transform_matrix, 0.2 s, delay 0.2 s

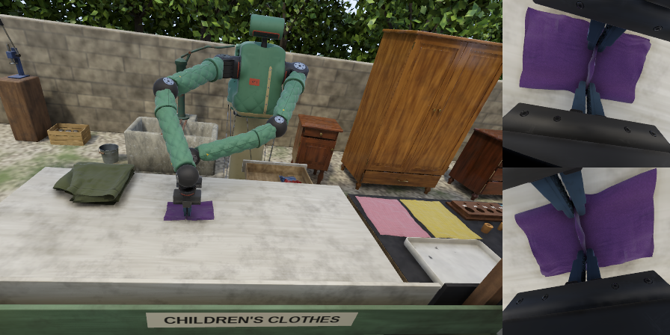R 945 -367 815, -12 -2 -99, -6 100 -1, 5. L 866 -371 816, 32 1 -95, 5 -100 1, 5. Base. Camera 1838 -256 1565, -86 14 -48, 9 99 12
right matrix: -0.991 -0.060 -0.120 0.945 -0.059 0.998 -0.016 -0.367 0.120 -0.009 -0.993 0.815; gripper: 0.005
left matrix: 0.944 0.055 0.324 0.866 0.055 -0.998 0.008 -0.371 0.324 0.010 -0.946 0.816; gripper: 0.005
base: 0.000 0.000 0.000

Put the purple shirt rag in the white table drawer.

right matrix: -0.990 -0.061 -0.130 0.946 -0.059 0.998 -0.014 -0.367 0.131 -0.006 -0.991 0.839; gripper: 0.006
left matrix: 0.948 0.055 0.314 0.867 0.054 -0.998 0.012 -0.370 0.314 0.005 -0.949 0.840; gripper: 0.006
